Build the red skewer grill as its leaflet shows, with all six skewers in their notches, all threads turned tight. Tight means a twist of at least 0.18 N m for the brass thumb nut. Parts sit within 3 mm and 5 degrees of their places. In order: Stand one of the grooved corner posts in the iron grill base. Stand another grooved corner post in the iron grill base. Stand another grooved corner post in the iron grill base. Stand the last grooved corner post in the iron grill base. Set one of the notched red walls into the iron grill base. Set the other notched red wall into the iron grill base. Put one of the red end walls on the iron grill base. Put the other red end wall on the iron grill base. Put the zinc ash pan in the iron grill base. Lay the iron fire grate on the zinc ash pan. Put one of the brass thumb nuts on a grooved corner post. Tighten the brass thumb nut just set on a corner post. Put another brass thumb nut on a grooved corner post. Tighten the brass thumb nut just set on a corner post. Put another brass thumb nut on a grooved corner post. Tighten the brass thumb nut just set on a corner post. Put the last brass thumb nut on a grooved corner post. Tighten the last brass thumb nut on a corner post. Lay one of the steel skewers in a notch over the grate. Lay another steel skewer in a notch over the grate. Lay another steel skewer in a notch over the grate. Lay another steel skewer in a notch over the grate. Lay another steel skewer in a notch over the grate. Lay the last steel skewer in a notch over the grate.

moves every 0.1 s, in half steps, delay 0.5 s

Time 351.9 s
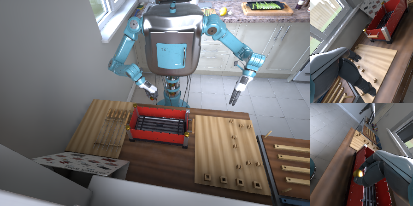C550 R481684416500600500588501453012t515527624i516563625m506544563e416661476 L604676403500600500556500583096t515513623i521396625m504394625e637656485

R605498457498484500500
R601500460498486498500
R592500466498486498500t502510498m500501499e578456462
R567506473498488498500e552454469
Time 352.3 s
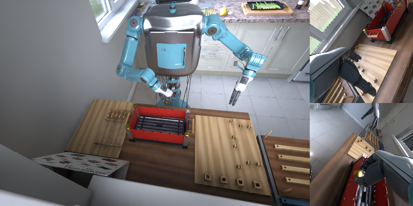C550 R506684405500600501594501466012t515527624i516563625m506544563e434661460 L604676403500600500556500583096t515513623i521396625m504394625e637655485

R540512482498492498500e526464479
R517512490e509484491
hold
hold
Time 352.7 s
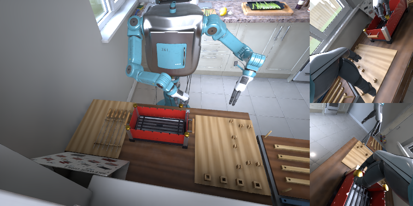C550 R528684397499600501598501478012t515527624i516563625m506544563e454654449 L604676403500600500556500583096t515513623i521396625m504394625e637655485

hold
hold
hold
hold
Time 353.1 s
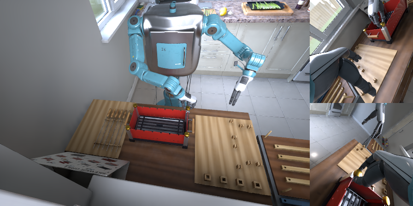C550 R536686393500600500599500483012t516527624i516563625m506545562e462646444 L604676403500600500556500583096t515513623i521396625m504394625e637655485

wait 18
R500502500
R502506498e500494496
R502510498e499490494
R500510498e497492494
R500510500e496496496
R500510500e496496496
R500508500e496494496
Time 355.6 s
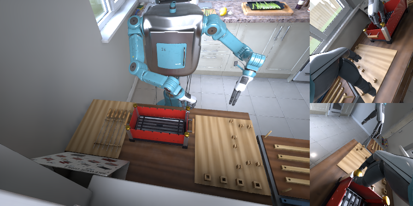C550 R536686393500600500599500483012t516527624i516563625m506545562e461647444 L604676403500600500556500583096t515513623i521396625m504394625e637655485

R498508500e494494495
R500506500
hold
hold
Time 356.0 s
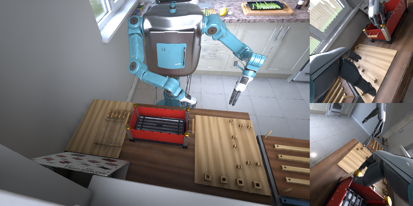C550 R536688393500600500599500483012t516527624i516563625m506545562e461645443 L604676403500600500556500583096t515513623i521396625m504394625e637655485

hold
hold
hold
hold
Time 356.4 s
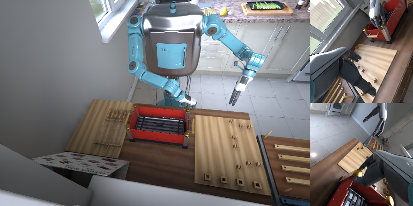C550 R536690393500600500599500483012t516527624i516563625m506545562e460644443 L604676403500600500556500583096t515513623i521396625m504394625e637656485

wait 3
R500500500t500507498i500494498
R500498504t500502500i500498500e494492495
R496500522t500499500i500501500e476494495
R492502539502498500500t501499500i501501500e466504502
R479504526t501498500i501501500
R470502499t500495500i500506500m500499502
R480500476t499493500i499509500m500499506
R494500465t499495500i499508499m500500507
R488500461498502502500i498506499m500500506
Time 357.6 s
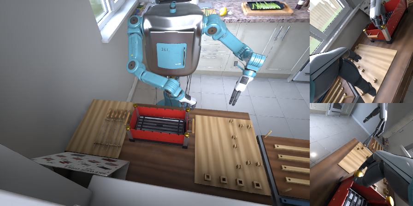C550 R536690393500600500599500483014t515526624i515564626m506545562e457643442 L604676403500600500556500583096t515513623i521396625m504394625e637655485

R473502467i498500499m500500506
R461500486i498496499
R464500498i499492500
R507500491i501488500m500500501
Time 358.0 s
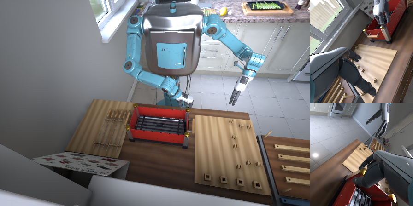C550 R532690397500600501599500485021t516522624i517571626m506544565e453644443 L604676403500600500556500583096t515513623i521396625m504394625e637655485

R552500485i502486500m500500501e556470482
R556498522i502491500e520468484
R527500563i501497500e466490496
R490502553i501502500e453504503
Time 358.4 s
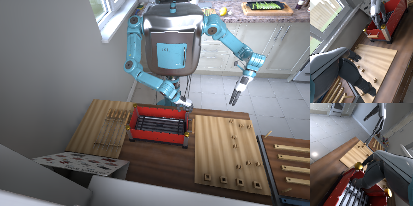C550 R528690391500600500599500484030t515519624i513584625m506544573e453643442 L604677403500600500556500583096t515513623i521396625m504394625e637655485

R475500511
R484500478i500503500
R495502467
R488500465
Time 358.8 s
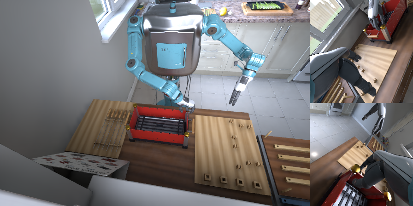C550 R533690390499600500599501484024t515519624i514572625m507544574e457639440 L604676403500600500556500583096t515513623i521396625m504394625e637655485

R473500469i499497500
R461500484i499494500
R462500498i499490500
R505502490i501487499
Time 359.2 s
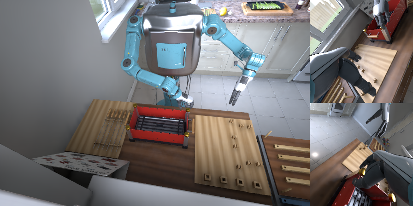C550 R532690397500600500599500484025t515519624i516575625m506544574e451639441 L604676403500600500556500583096t515513623i521396625m504394625e637655485

R550502485i503486499e562482488
R558498522i502492499e529480489
R531498564i501498500e472494499
R492500553i500503500
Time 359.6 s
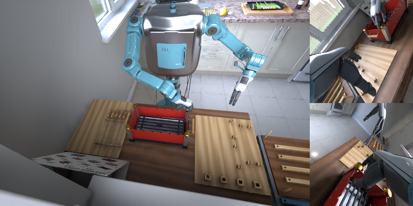C550 R529690391500600500599500484029t515519624i515582626m506544574e452638440 L604677403500600500556500583096t515513623i521396625m504394625e637655485

R473500511i500505501
R482500478
R496500465
R488500463i499499500
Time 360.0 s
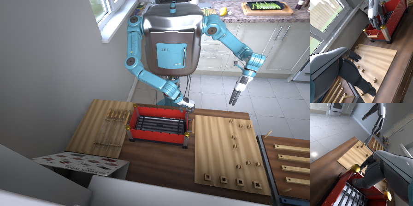C550 R534690391499600500599501484023t515519624i515570625m507544574e457636439 L604677403500600500556500583096t515513623i521396625m504394625e637656485

R473500469i498497499
R461500486i499494499
R464500500i500490499
R510502501i502487499
